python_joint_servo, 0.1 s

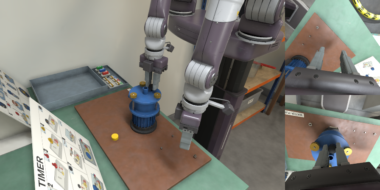R joints -34 19 57 80 0 23 13, 356 8 213, 0 0 -100, -35 94 0, 23. L joints 13 38 36 92 0 14 -67, 415 269 179, 1 0 -100, 81 58 0, 46. Torso joints 936. Base. Camera 784 547 639, -48 -67 -57, -83 56 3
right.servo_j([-0.585, 0.335, 1.003, 1.397, 0.003, 0.407, 0.228])
right.gripper.move(0.023)
left.servo_j([0.220, 0.658, 0.625, 1.605, -0.001, 0.246, -1.170])
left.gripper.move(0.046)
torso.move(0.936)
base.move(0.000, 0.000, 0.000)

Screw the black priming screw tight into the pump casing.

right.servo_j([-0.585, 0.356, 1.009, 1.386, 0.003, 0.391, 0.227])
right.gripper.move(0.000)
